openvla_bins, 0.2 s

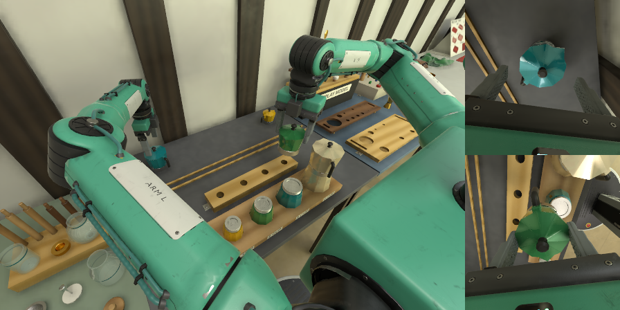R 170 -62 591, 0 74 67, 80 40 -44, 72. L -307 -45 786, 0 74 67, -8 -67 74, 102. Base. Camera 619, 0 -74 -68

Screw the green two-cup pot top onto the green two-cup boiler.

120 138 122 128 106 108 145 128 128 128 128 128 128 237 128 128 128
